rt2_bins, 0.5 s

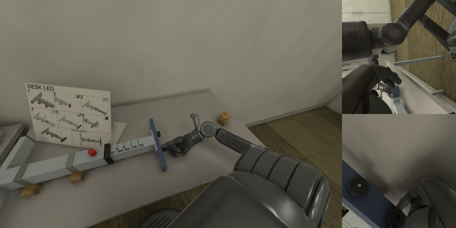R 328 -221 59, 32 95 2, 13 -3 -99, 16, tips 15 26 125, 15 69 126, 7 44 70, -10 42 62, -22 41 57. L 215 391 174, 49 -57 -66, 77 64 1, 81, tips 15 2 124, 23 -94 125, 6 -95 125, -10 -41 66, -22 -40 59. Base. Head -37 42. Camera 78 -50 579, 56 -45 -70, -61 -79 3

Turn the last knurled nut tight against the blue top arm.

0 128 128 128 128 128 128 232 112 135 129 142 122 128 128 128 128 128 128 128 128 128 128 128 128 128 128 128 128 38 128 128 128 128 128 128 128 128 128 128 128 128 128 128 128 128 128 128 128 128
